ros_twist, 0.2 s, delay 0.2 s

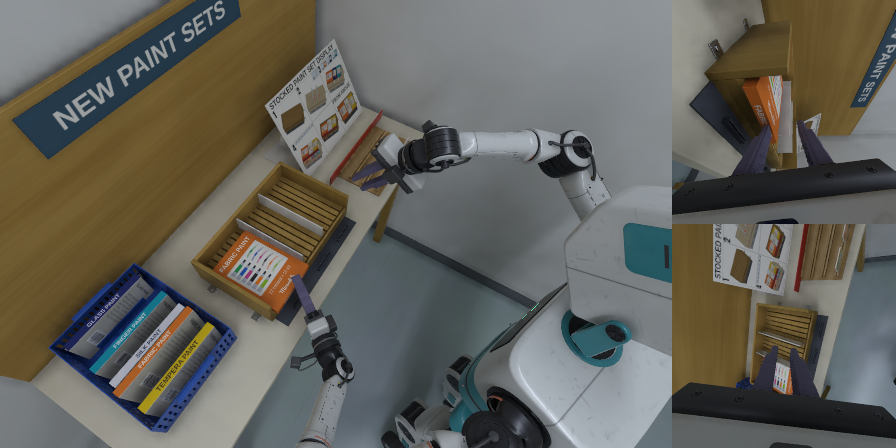R 614 39 328, 53 22 -82, -76 -31 -57, 22. L 563 276 95, 97 -23 -11, 13 6 99, 50. Base. Camera 230 470 1057, 38 -35 -85, -61 -79 5

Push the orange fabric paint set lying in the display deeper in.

right_twist: {linear: {x: 0.000, y: 0.000, z: 0.000}, angular: {x: 0.00, y: 0.00, z: 0.00}}
right_gripper: {position: 0.022}
left_twist: {linear: {x: 0.012, y: 0.005, z: 0.000}, angular: {x: 0.00, y: 0.00, z: 0.00}}
left_gripper: {position: 0.050}
cmd_vel: {linear: {x: 0.000, y: 0.000}, angular: {z: 0.00}}
